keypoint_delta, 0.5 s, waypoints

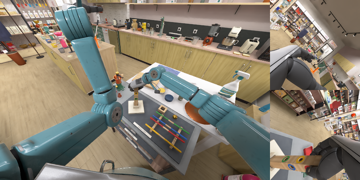R 5 435 463, -3 88 48, -100 0 -7, 23, tips 15 27 123, 24 65 125, 6 64 125. L -196 16 496, 27 -5 96, 96 0 -27, 96, tips 15 12 123, 21 -106 124, 4 -106 125. Base. Camera 671, 0 69 72, 100 0 0

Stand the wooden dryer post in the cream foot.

R500489495522500502480501499t500486501i500514500m500513500 L501500500 B499500500
